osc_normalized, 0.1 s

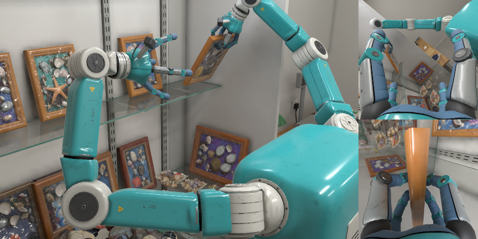R 519 -310 617, 59 1 -81, 58 -70 41, 24, tips 0 -24 121, 13 0 120, 0 13 120, -25 0 121. L 310 195 635, -20 -97 -15, -98 21 -2, 126, tips 0 73 123, 73 0 123, 0 -73 123, -73 0 123. Camera -346 929 837, 61 -72 -32, -76 -65 1

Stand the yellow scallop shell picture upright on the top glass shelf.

[0.123, -0.046, -0.011, 0.000, 0.000, 0.000, 0.85, 0.000, 0.000, 0.000, 0.000, 0.000, -0.006, 0.000, 0.000, 0.000, 0.000, 0.000, 0.000, 0.000, 0.000, 0.000, 0.000, 0.000, 0.000, -1.00, 0.000, 0.000, 0.000, 0.000, 0.000, 0.000, 0.000, 0.000, 0.000, 0.000, 0.000, 0.000]
